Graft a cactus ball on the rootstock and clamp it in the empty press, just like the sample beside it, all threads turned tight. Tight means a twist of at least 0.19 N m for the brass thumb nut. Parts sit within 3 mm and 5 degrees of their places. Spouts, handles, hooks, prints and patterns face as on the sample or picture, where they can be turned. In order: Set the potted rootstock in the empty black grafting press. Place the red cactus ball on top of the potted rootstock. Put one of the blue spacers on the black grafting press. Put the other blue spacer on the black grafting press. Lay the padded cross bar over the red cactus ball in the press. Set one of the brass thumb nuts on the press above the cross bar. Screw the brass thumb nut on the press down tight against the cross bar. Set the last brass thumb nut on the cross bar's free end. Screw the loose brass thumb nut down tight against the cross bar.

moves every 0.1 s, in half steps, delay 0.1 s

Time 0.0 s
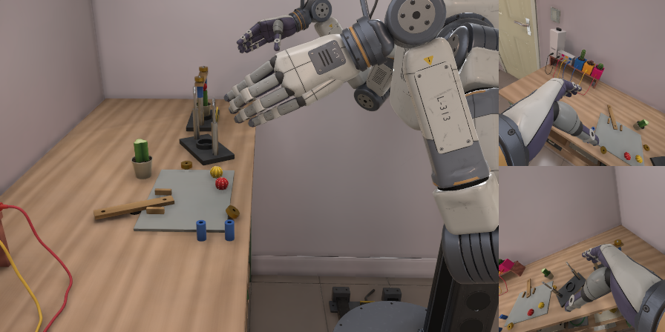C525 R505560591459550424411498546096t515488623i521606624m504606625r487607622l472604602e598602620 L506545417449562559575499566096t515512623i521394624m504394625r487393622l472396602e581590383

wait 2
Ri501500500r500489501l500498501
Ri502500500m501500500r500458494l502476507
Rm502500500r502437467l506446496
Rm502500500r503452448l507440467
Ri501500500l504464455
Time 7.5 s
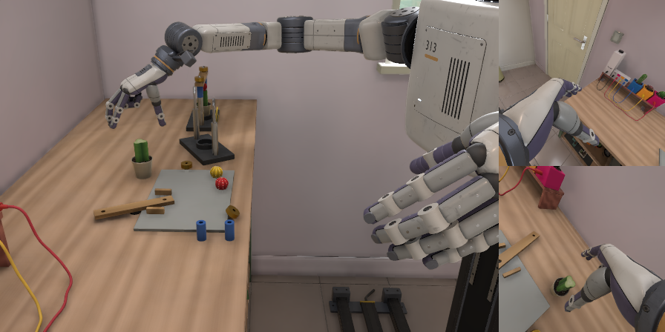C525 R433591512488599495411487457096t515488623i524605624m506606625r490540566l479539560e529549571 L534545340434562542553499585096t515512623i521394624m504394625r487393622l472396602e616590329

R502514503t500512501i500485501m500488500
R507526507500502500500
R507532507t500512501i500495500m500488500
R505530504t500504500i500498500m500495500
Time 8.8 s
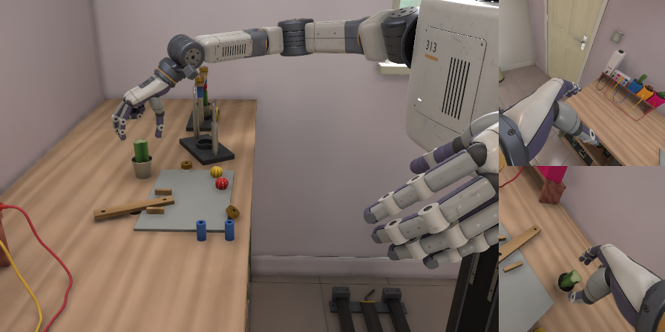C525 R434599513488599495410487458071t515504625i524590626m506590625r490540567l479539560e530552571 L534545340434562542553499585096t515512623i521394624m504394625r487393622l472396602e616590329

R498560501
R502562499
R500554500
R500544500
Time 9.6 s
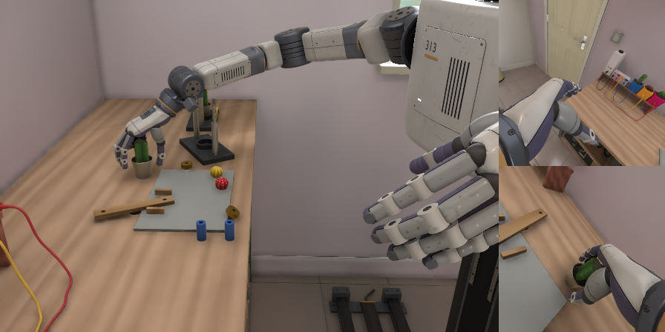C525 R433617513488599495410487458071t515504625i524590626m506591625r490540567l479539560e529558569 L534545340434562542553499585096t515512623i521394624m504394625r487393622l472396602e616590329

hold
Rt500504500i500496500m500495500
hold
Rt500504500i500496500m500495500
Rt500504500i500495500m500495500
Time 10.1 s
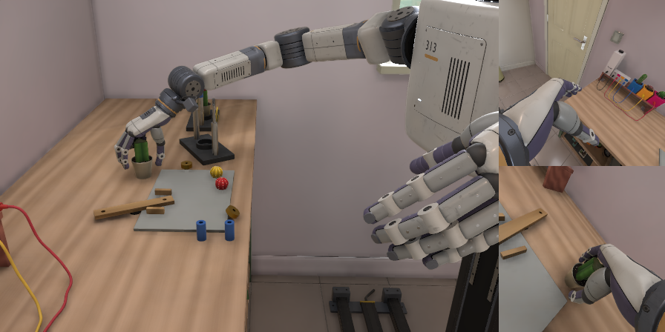C525 R433617513488599495410487458064t515507625i524587626m506586625r490540567l479539560e529558569 L534545340434562542553499585096t515512623i521394624m504394625r487393622l472396602e616590329

Rt500504500m500495500
Rt500504500i500495500m500495500
Rt500504500i500495500m500495500
Rt500504500i500495500m500495500
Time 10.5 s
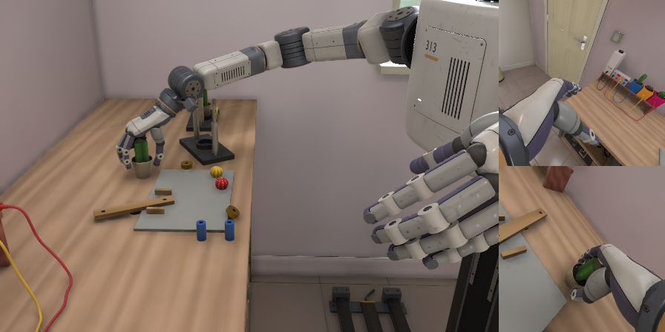C525 R433617513488599495410487458054t515512625i524581626m506580625r490540567l479539560e529558569 L534545340434562542553499585096t515512623i521394624m504394625r487393622l472396602e616590329

Rt500504500i500495500m500495500
Rt500504500i500495500m500495500
Rt500504500i500495500m500495500
Rt500502500i500499500m500499500r500500499
Rt500507499i500498499m500498499r500500498l500500499
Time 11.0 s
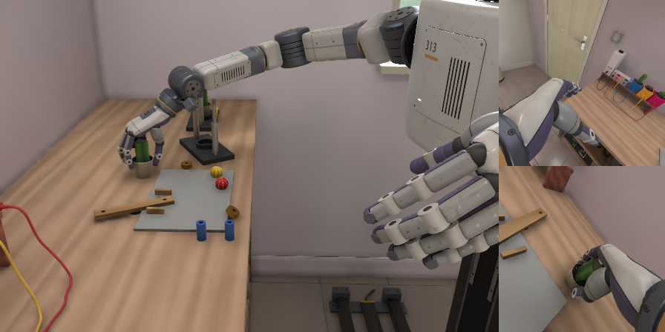C525 R433617513488599495410487458045t515514625i524575626m506574626r490540567l479539560e529558569 L534545340434562542553499585096t515512623i521394624m504394625r487393622l472396602e616590329

Rt501512498i499496499m500496498r500500497l501500497
Rt501512498i499495499m500495498r500500497
Rt501512498i499493499m500493498r500500497l501501497
Rr500500497
Rr500500497l500500498
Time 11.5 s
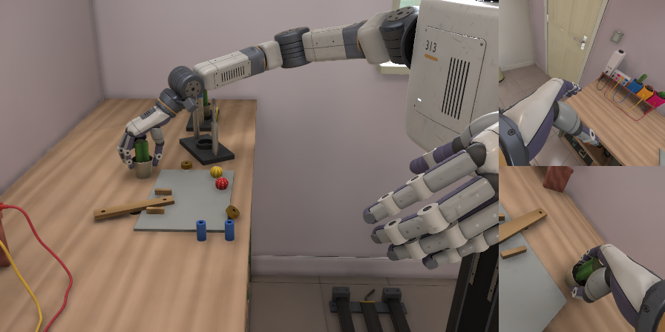C525 R433617513488599495410487458043t515516624i523575625m506574625r490540562l479540556e529558569 L534545340434562542553499585096t515512623i521394624m504394625r487393622l472396602e616590329

Rm500494499r500500497l500500498
R500496500
R500476500r500501497l500501498
R504452502
R515426516e517464522
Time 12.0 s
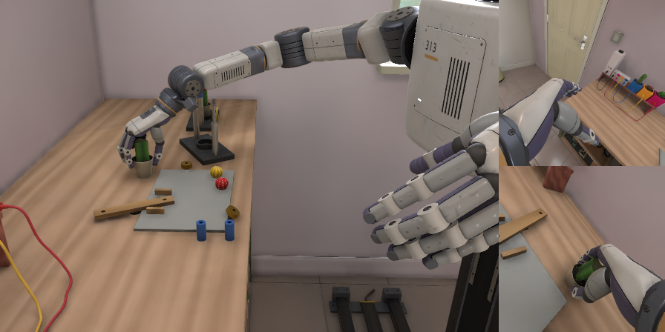C525 R433616513488599495410487458043t515516624i523574625m506574625r491541559l479540553e529557569 L534545340434562542553499585096t515512623i521394624m504394625r487393622l472396602e616590329

R531412530r499501498l500501498
R551416550
R566430562
R576450574
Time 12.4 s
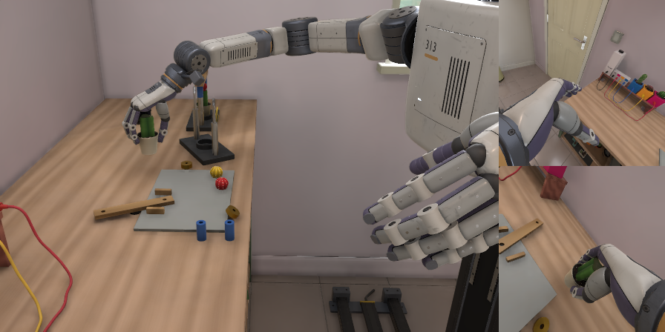C525 R438600518488599495410487458043t515516624i523574625m506574625r490542556l478541551e535550575 L534545340434562542553499585096t515512623i521394624m504394625r487393622l472396602e616590329

R581462578
R585478581
R586486582499498498500
R586496582
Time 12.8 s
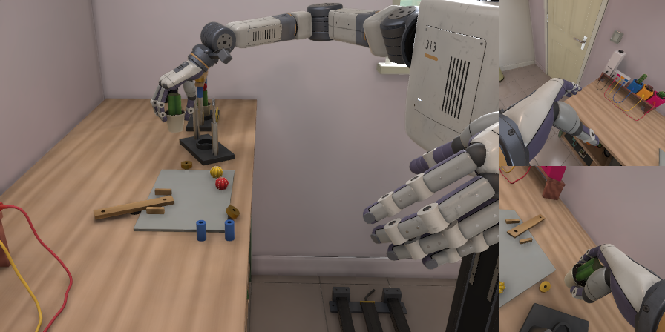C525 R454593533488599495410487458043t515516624i523574625m506574625r490542556l478541551e553542586 L534545340434562542553499585096t515512623i521394624m504394625r487393622l472396602e616590329

R585504583
R585516583e598462515
R583524580
R576538574
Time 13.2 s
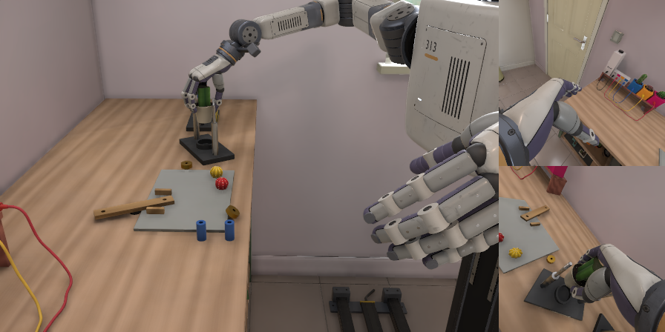C525 R470593549488599495410487457043t515516624i523574625m506574625r490542556l478541551e573532590 L534545340434562542553499585096t515512623i521394624m504394625r487393622l472396602e616590329

R568550565
R544552543
R521546522502500499500
R506528506
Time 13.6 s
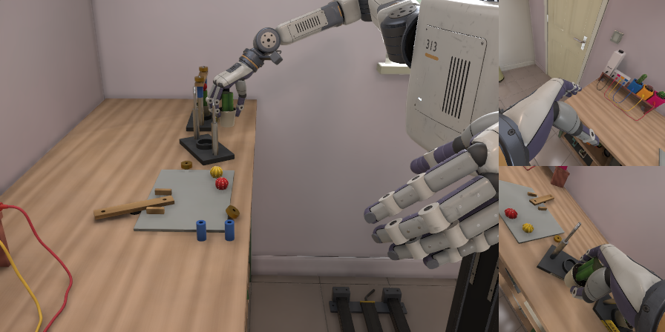C525 R484602562488599494410487458043t515516624i523574625m506574625r490542556l478541551e585529591 L534545340434562542553499585096t515512623i521394624m504394625r487393622l472396602e616590329

hold
R500500500t500512498i500494499r500501500
hold
hold
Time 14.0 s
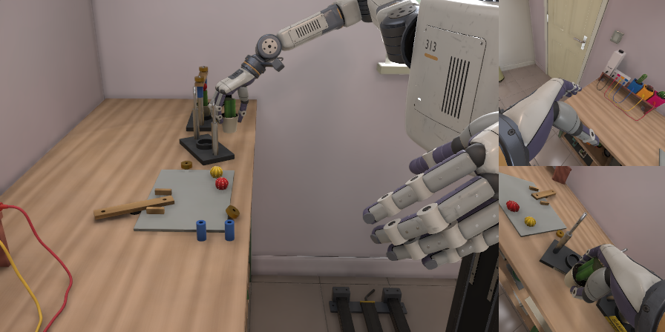C525 R484605562489599495410488457043t515516624i524574625m506574625r490542556l478541551e585529591 L534545340434562542553499585096t515512623i521394624m504394625r487393622l472396602e616590329

R478502488
R458506475
R440508465502500499500
R438510466
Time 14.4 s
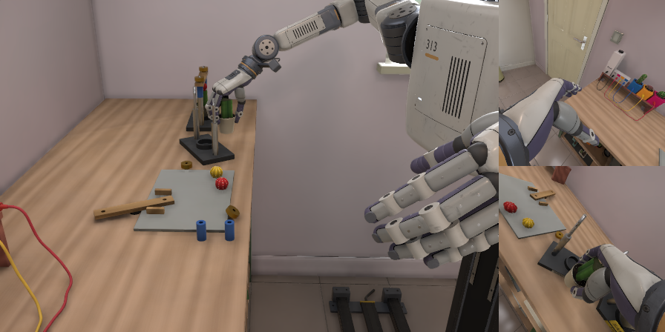C525 R481606560489599495410488457043t515516624i524574625m506574625r490543556l478541551e581530591 L535545340434562542553499585096t515512623i521394624m504394625r487393622l472396602e616590329

R441512467
R451516472
R469520482
R488526493
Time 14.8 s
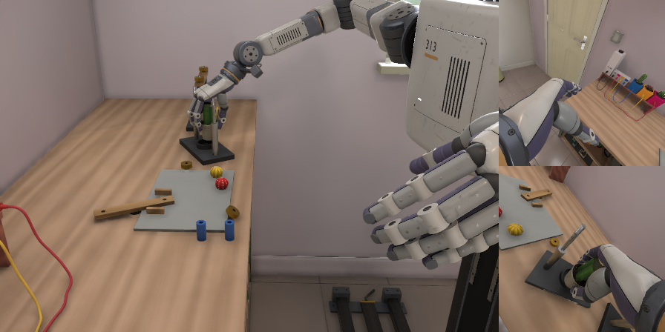C525 R469608554489599496410489457043t515516624i524574625m506574625r490543556l478541551e569535590 L534545340434562542553499585096t515512623i521394624m504394625r487393622l472396602e616590329

R498524501
R501520502500500500500
R500512500
hold
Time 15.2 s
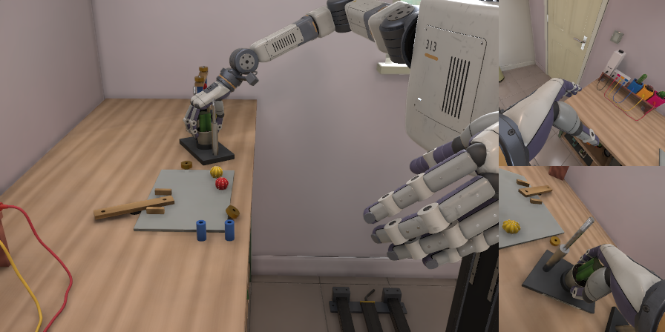C525 R468613553489599496410489457043t515516624i524574625m506574625r490543556l478541551e566536589 L534545340434562542553499585096t515512623i521394624m504394625r487393622l472396602e616590329

hold
Rt501509499i499496500m500496499
Rt500503500i500499500m500498500
Rt500499500i500501500m500501500
Rt500497500i500503500m500503500
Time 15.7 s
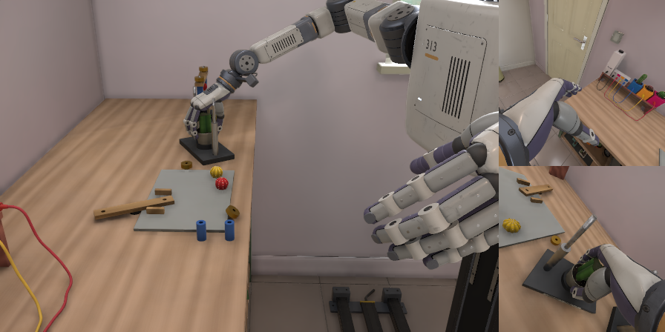C525 R468613553489599496410489457044t515515624i524574625m506574625r490543556l478541551e566536589 L534545340434562542553499585096t515512623i521394624m504394625r487393622l472396602e616590329

Rt500496500i500505500m500505500
Rt500489500i500512500m500514500r500500503l500500503
Rt500492500i500511500m500512500r500499504l500499503
Rt500496500m500507500r500498507l501498506
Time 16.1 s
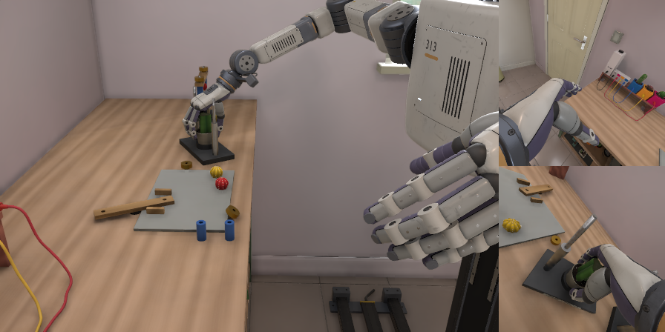C525 R468613553489599496410489457057t515509624i524581626m506581626r490543557l478541552e566536589 L534545340434562542553499585096t515512623i521394624m504394625r487393622l472396602e616590329

Rr500499504l500499503
Rr500501503l500500503
Rr500500502l500500502
Rr500500502
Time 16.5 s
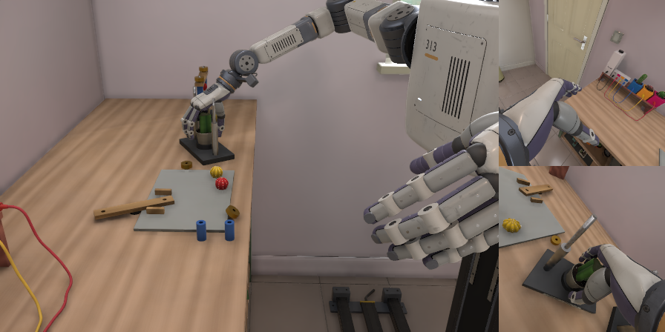C525 R468613553489599496410489457068t515505624i524588625m506588626r490542563l478540557e566536589 L534545340434562542553499585096t515512623i521394624m504394625r487393622l472396602e616590329

hold
Rr500499501l501500501
R500496500r500499501
R500476500r500499501
R500454500
R500438500
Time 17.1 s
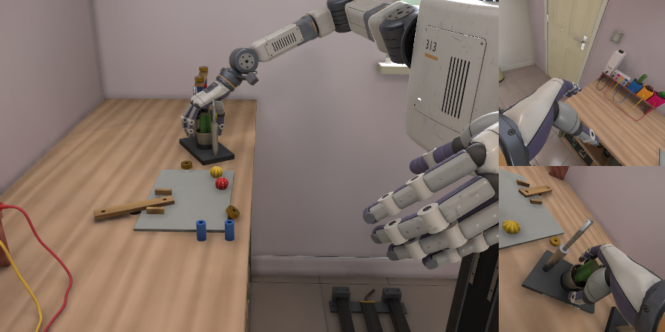C525 R468611553489599496410489457068t515505624i524588625m506588626r490540566l479540559e566536589 L534545340434562542553499585096t515512623i521394624m504394625r487393622l472396602e616590329

R502434499
R500432500
R501430494501498502500
R506418480507492507500
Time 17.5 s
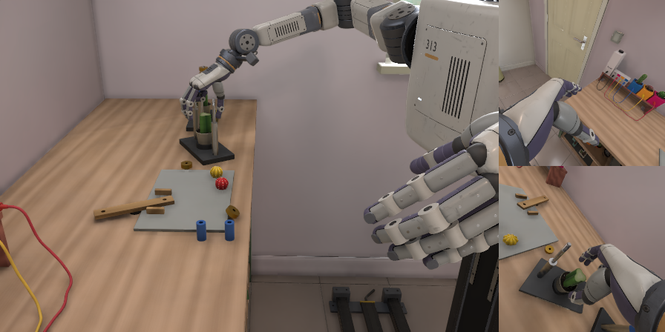C525 R468598553489599496410489457068t515505624i524588625m506588626r490540566l479540559e570534590 L534545340434562542553499585096t515512623i521394624m504394625r487393622l472396602e616590329

R513408458514486515500e527496504
R521414429519482521500
R529430408519480526500
R532454391516478525500
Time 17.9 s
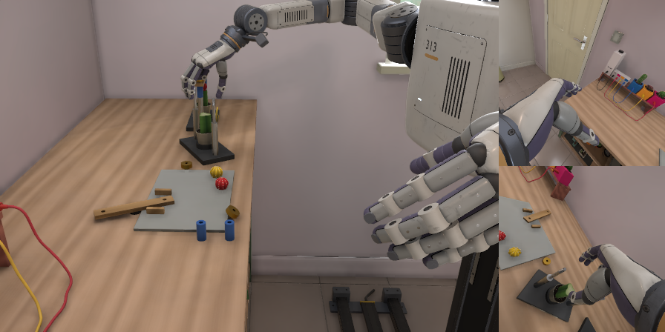C525 R470581544479598504416484448068t515505624i524588625m506588626r490540566l479540559e574533590 L534545340434562542553499585096t515512623i521394624m504394625r487393622l472396602e616590329

R532472384511476521500
R533494381507476515500
R532510384504474509500
R530530388506476501500
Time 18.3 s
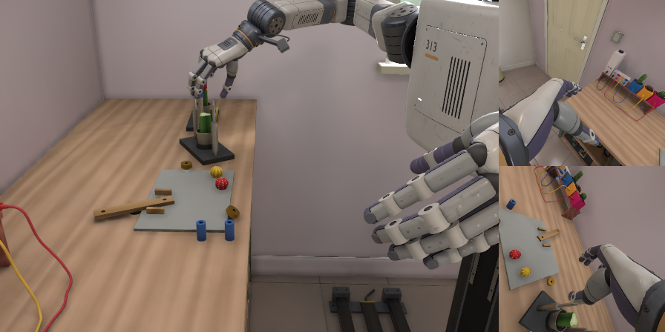C525 R476577522465593507428478434068t515505624i524588625m506588626r490540566l479540559e572533590 L534545340434562542553499585096t515512623i521394624m504394625r487393622l472396602e616590329

R528546392507476496500
R524566401513478491500
R521584415520480490500
R515600435523482492500
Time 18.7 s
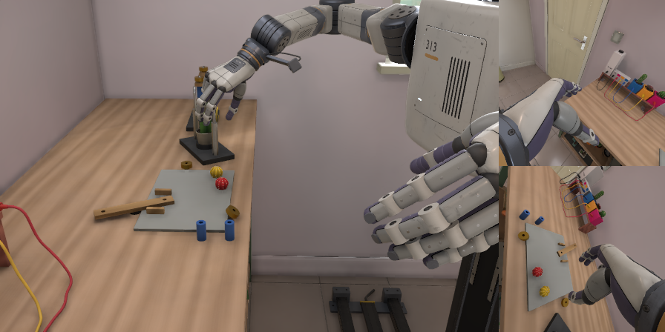C525 R482586502466594508439485422068t515505624i524588625m506588626r490540566l479540559e558539587 L534545340434562542553499585096t515512623i521394624m504394625r487393622l472396602e616590329

R512610452525484494500
R507598474519488497500
R504576488513490499500
R502544499e490506495
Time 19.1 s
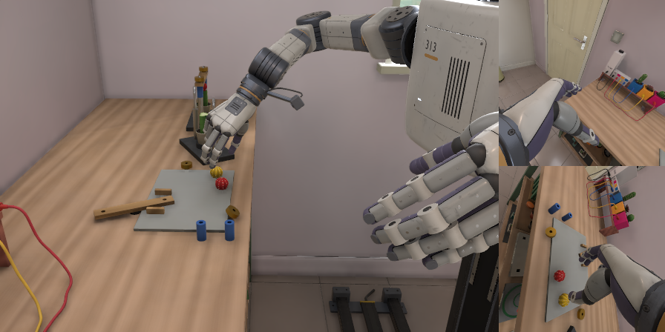C525 R484606494469593518446499416068t515505624i524588625m506588626r490540566l479540559e544549581 L534545340434562542553499585096t515512623i521394624m504394625r487393622l472396602e616590329

hold
hold
R500500500
hold
R500514500t500512500i500488500m500488500
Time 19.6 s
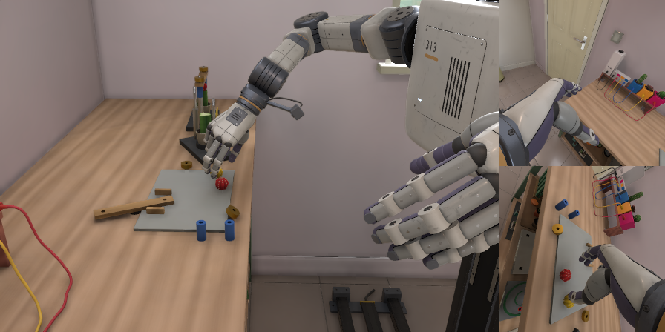C525 R484610493468593519448500415068t515505624i524588625m506588626r490540566l479540559e543550580 L534545340434562542553499585096t515512623i521394624m504394625r487393622l472396602e616590329

R499536498
R501552497t500502500i499500500m500499499
R499552498t501506500i499498500m500498499r500500499l500500499
R500536500t500499500i500498500r500500501l500499500
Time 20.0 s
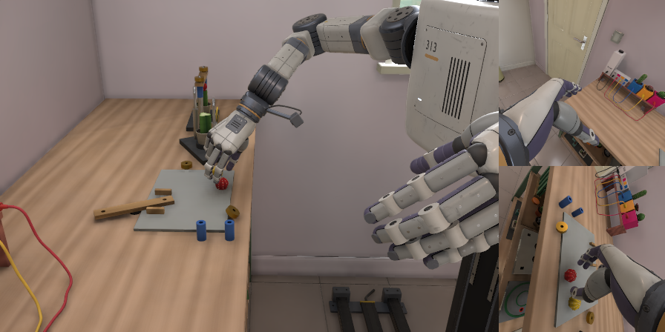C525 R484615493468593519448500415049t515515624i524579626m506579625r490540566l479540559e542552579 L534545340434562542553499585096t515512623i521394624m504394625r487393622l472396602e616590329

R500518500t500504500i500494500m500494500r500500499
Ri500497500m500498501r500500501
Rt500505499m500499500r500501500
Rt500501500r500500501
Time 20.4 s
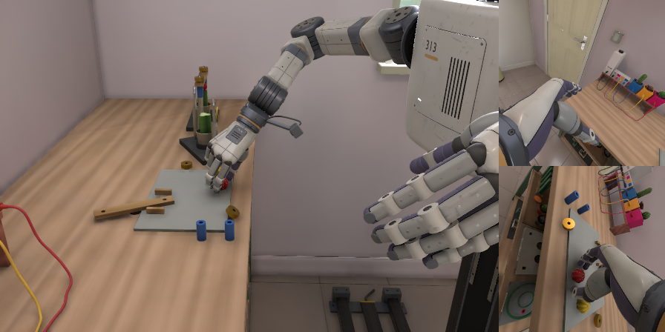C525 R484620493468593519448500415044t515517625i523576626m506576625r490540566l479539559e541554579 L534545340434562542553499585096t515512623i521394624m504394625r487393622l472396602e616590329

Rt500504500i500494500m500495500
hold
Rt500504500i500494500m500495500
Rt500504500i500494500m500495500
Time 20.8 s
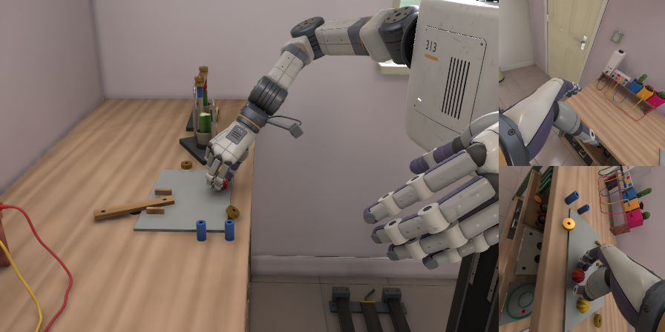C525 R484620493468593519448500415034t515522624i523570626m506571625r490540566l479539559e541554579 L534545340434562542553499585096t515512623i521394624m504394625r487393622l472396602e616590329

Rt500504500i500494500m500495500
Rt500504500i500494500m500495500
Rt500499500i500498500m500495500
Rt500499500m500495500
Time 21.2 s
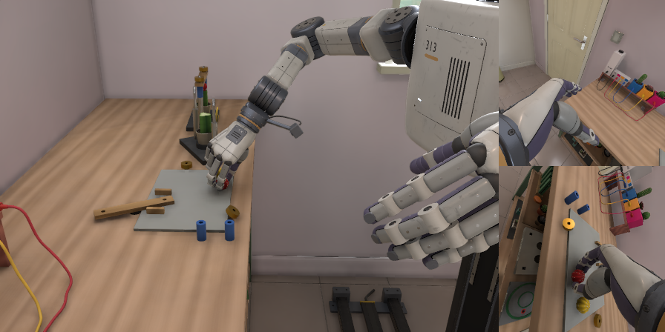C525 R484620493468593519448500415026t515524625i524565626m506566625r490540566l479539559e542554579 L534545340434562542553499585096t515512623i521394624m504394625r487393622l472396602e616590329

Rt500503499i500497499m500500499
Rt501509499i500495499m500500499r500501498l500501499
Rt500507499i500496499r500500497l501501498
Rr500500497l501500497
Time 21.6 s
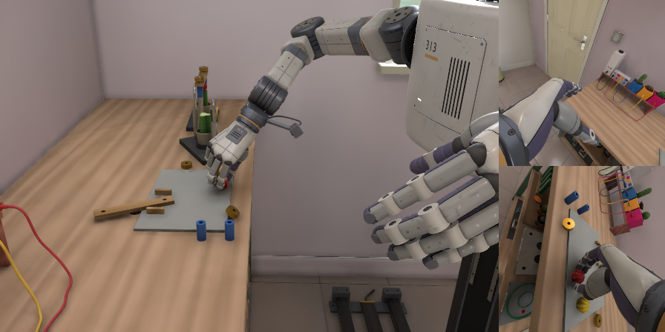C525 R484620493468593519448500415024t515525624i524564626m506565625r490540565l479539559e542554579 L534545340434562542553499585096t515512623i521394624m504394625r487393622l472396602e616590329

Rt501505499m500498500r500500497l500500498
Rl500501498
hold
Rr500501498
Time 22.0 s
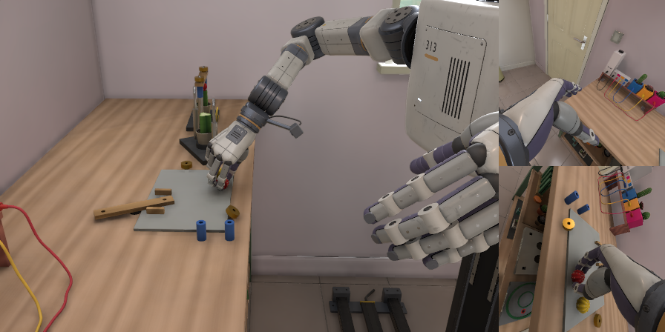C525 R484620493468593519448500415024t515525624i524563626m506564625r490540562l479540556e542554579 L534545340434562542553499585096t515512623i521394624m504394625r487393622l472396602e616590329

R500488500
R500464500500502500500t501506499i499496499l500500499
R497434507500508500500
R495408515499512498500t502506499
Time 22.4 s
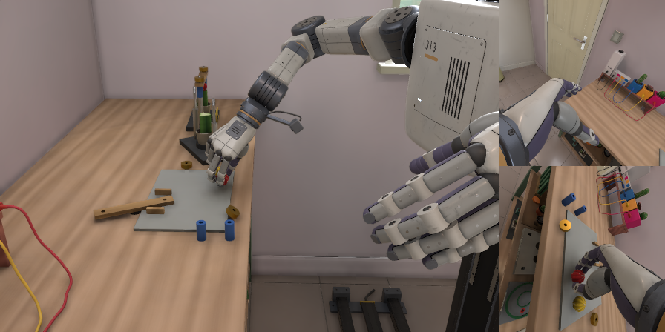C525 R484616493468593519447500415024t515525624i524563626m506564626r490541560l479540555e542553579 L534545340434562542553499585096t515512623i521394624m504394625r487393622l472396602e616590329

R491392530499518498500
R487390546499520498500
R482398564502522499500
R477408579502522499500t501507499m500498499r499501499
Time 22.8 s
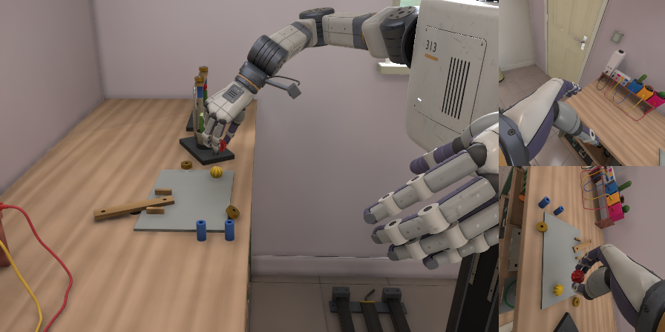C525 R482596500472593522438500422024t516525625i524564626m506564625r490541560l479540554e546546582 L534545340434562542553499585096t515512623i521394624m504394625r487393622l472396602e616590329

R473422591502522499500l500500499
R471436599502522499500i499495499
R471448607502524499500
R469458610500524500500
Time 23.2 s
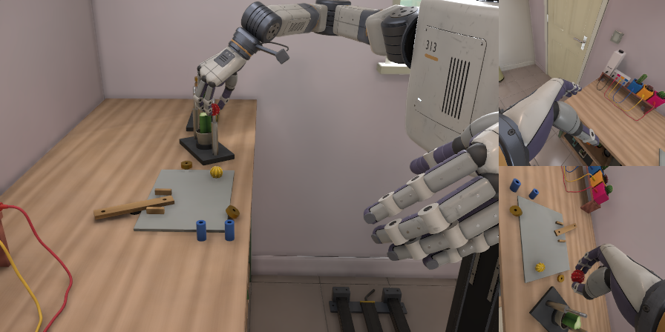C525 R477581518476593527427501432024t516525625i524564626m506564625r490542559l478540554e555540586 L534545340434562542553499585096t515512623i521394624m504394625r487393622l472396602e616590329

R468474616500524500500
R468488616503522501500
R469510610503520501500
R473532598503516501500
